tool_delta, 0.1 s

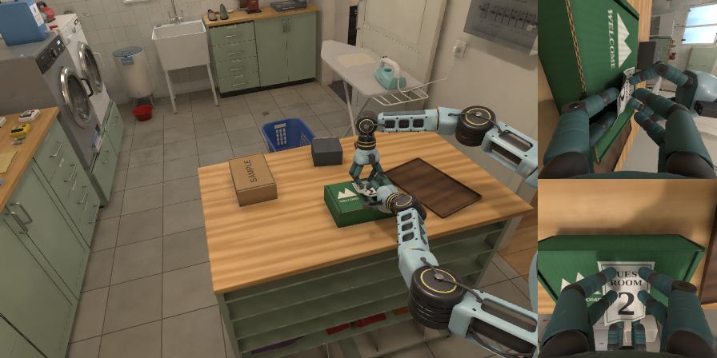R 284 773 934, 3 98 -19, 98 1 19, 27, tips 18 -21 131, 19 22 131, -19 22 131, -19 -22 131. L 297 760 863, -17 44 88, -8 -90 43, 19, tips 19 17 131, 19 -18 131, -19 -24 130, -19 17 131. Base. Camera 1756, -5 62 79, 100 8 0

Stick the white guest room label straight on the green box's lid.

R501501505499499500511t500495500i500506501m500500500r500500500 L500499499500500500499t500500500i500501500m500498500r500500500 B500500500
